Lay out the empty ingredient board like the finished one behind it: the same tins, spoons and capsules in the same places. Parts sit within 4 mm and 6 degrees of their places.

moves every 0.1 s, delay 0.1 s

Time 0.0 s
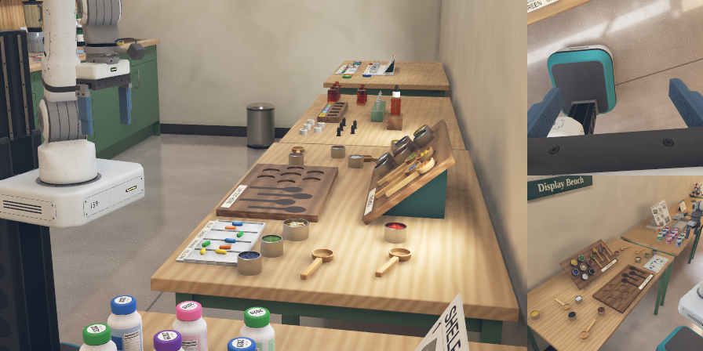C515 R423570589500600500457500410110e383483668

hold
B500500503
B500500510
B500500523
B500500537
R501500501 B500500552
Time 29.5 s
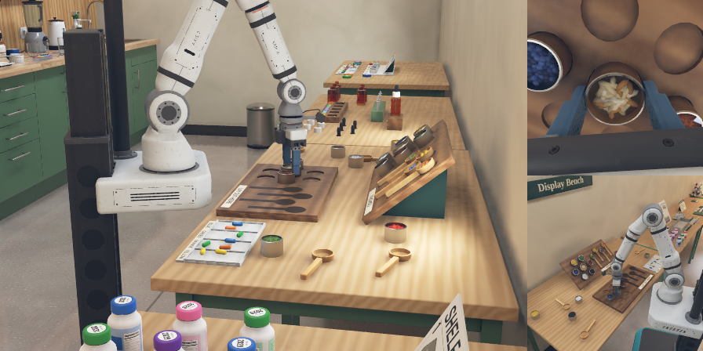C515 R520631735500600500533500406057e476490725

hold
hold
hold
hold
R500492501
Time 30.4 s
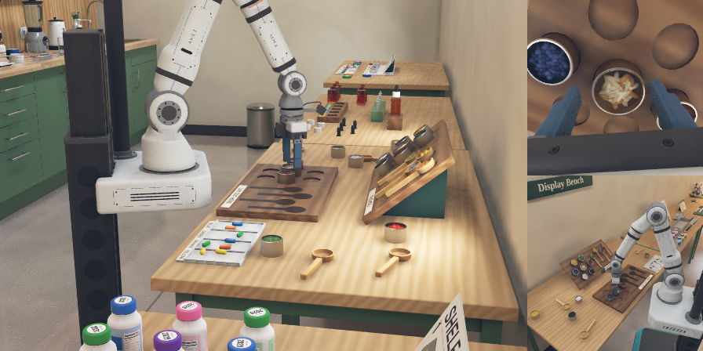C515 R521624737500600500532500405072e470488725

R526486545499504504500
R527494547499505505500
R528498547499505505500
R528500547499505505500
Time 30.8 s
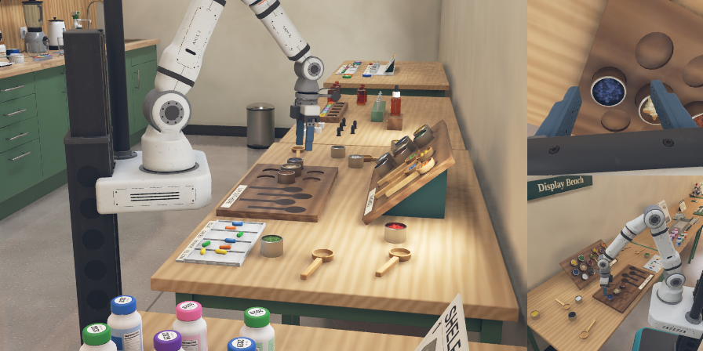C515 R531617755493600498526500403072e475491733

R527500547499505505500
R527500548499505505500
R527500548500506505500
R527500547500506505500
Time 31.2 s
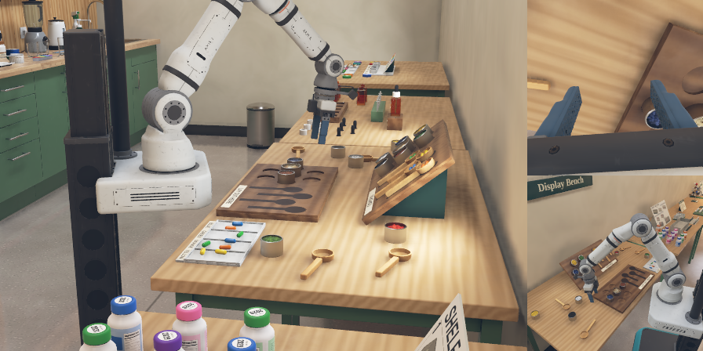C515 R544617779484599497518499402072e490503747

R527501547500505505500
R526505546500504504500
R525510544500504504500
R520515536501503503500
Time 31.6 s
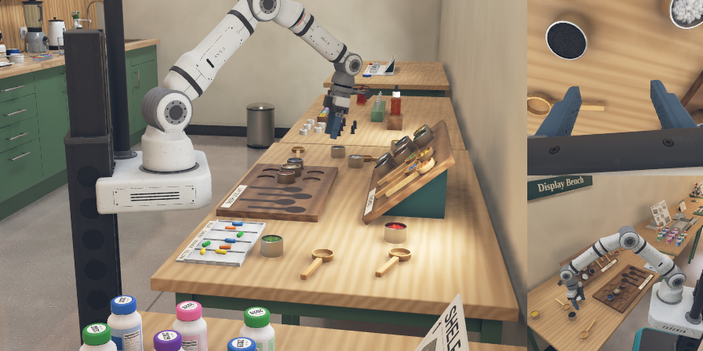C515 R554618797477597497511499401072e499515756

R514519523501502501500
R507515511
R502507504
R500502501500500500500
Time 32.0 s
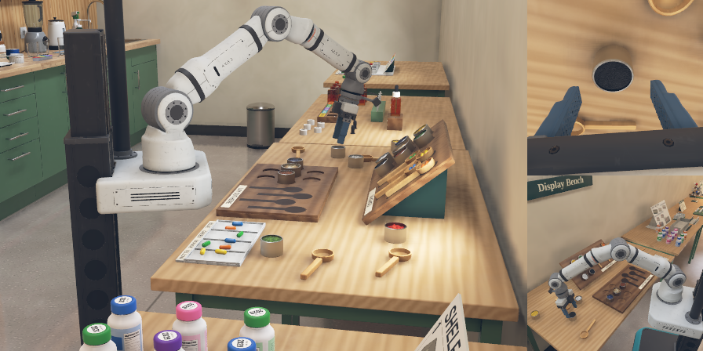C515 R561625808474597498508500400072e506527763

R500500499
hold
R500505499500500500490
R499516499
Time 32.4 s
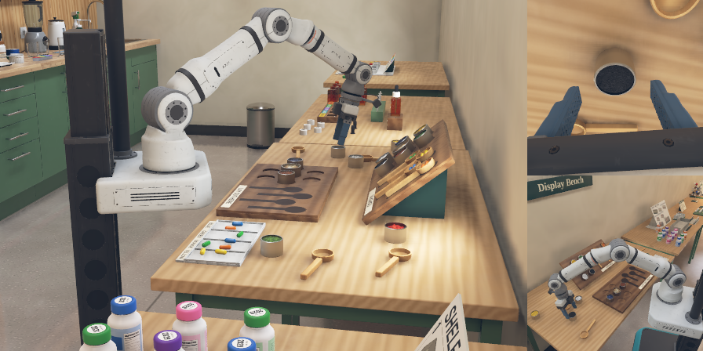C515 R561626808474597498508500400072e506528763

R499522499
R500521500
R500513500
R499506500
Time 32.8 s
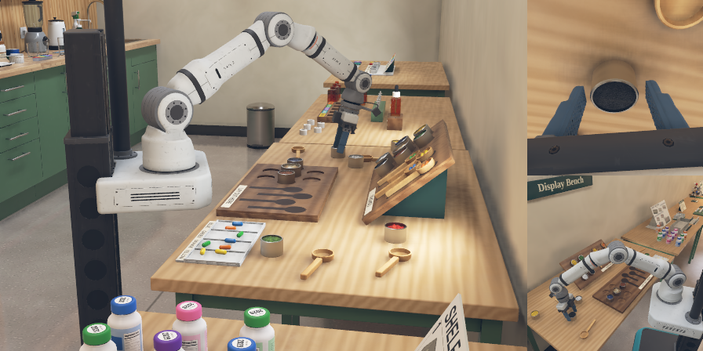C515 R561634808474596498508500400062e508532764

hold
hold
hold
R500499500501500500480
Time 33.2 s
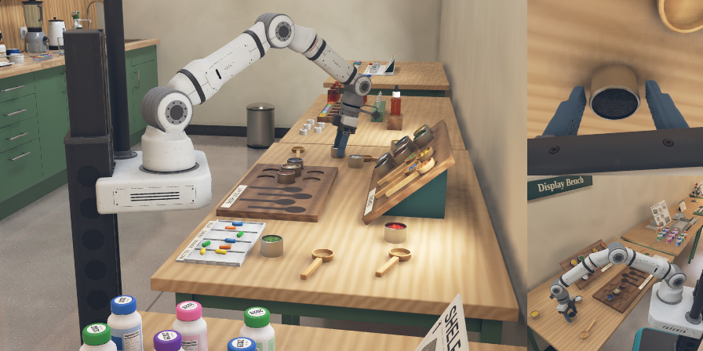C515 R560635808474597498508500400062e508532765

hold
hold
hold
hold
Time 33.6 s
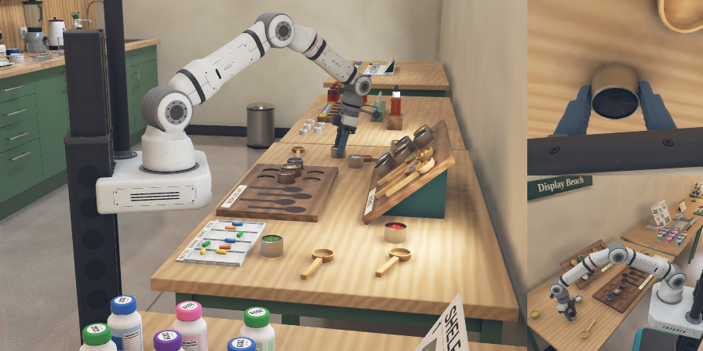C515 R560635808474597499508501400047e508532764

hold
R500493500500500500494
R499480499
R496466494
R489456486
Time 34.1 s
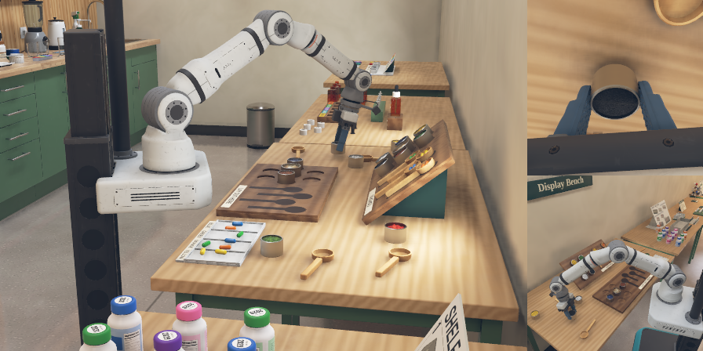C515 R560627807474597499508501400048e506527762

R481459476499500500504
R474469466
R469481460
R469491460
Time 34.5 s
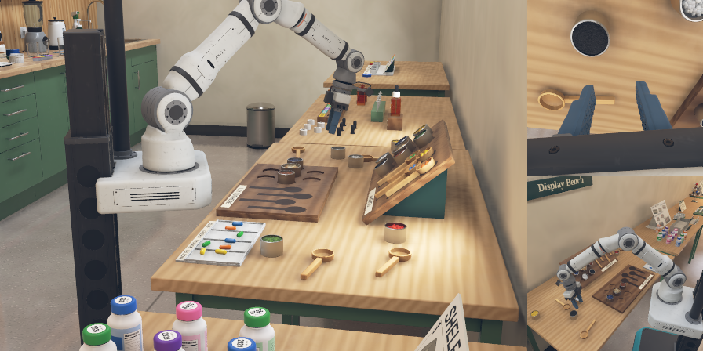C515 R551614796475597498507500400042e498514756

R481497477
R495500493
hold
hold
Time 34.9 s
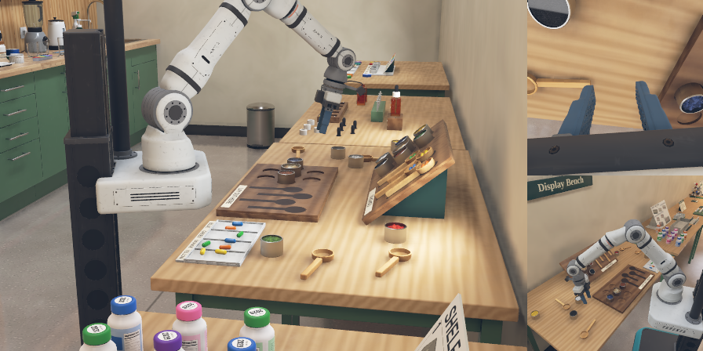C515 R545613787474597498508500400042e492505749

hold
R507500509500500500521
R516500518
R524502528
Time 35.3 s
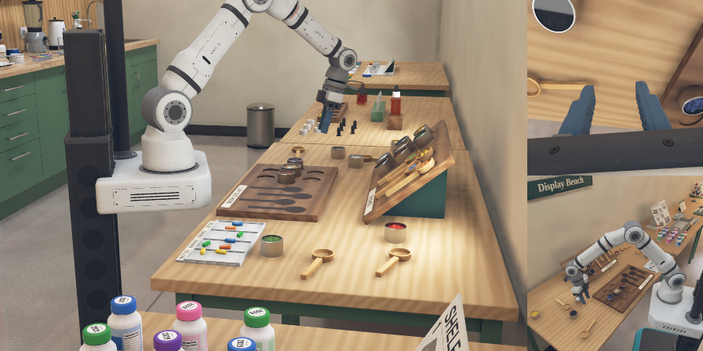C515 R547612790474597498508500400042e493506750

R528505533
R526515530
R520525523
R511528513
